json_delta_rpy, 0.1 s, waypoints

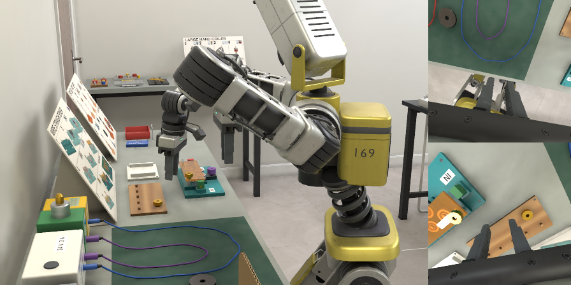R 440 -117 906, 9 -1 -100, 8 100 -1, 33. L 243 98 1032, 0 0 -100, 35 -94 0, 21. Base. Camera 51 1285 1413, 18 -94 -28, -98 -18 -1

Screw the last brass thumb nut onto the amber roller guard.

{"right": {"position": {"x": 9.7, "y": 22.4, "z": -0.4}, "rotation": {"roll": -0.2, "pitch": 1.9, "yaw": 26.8}}, "left": {"position": {"x": -0.3, "y": -0.2, "z": -0.7}}, "base": {"forward": 0.1, "left": 0.0, "turn_left": 0.0}}
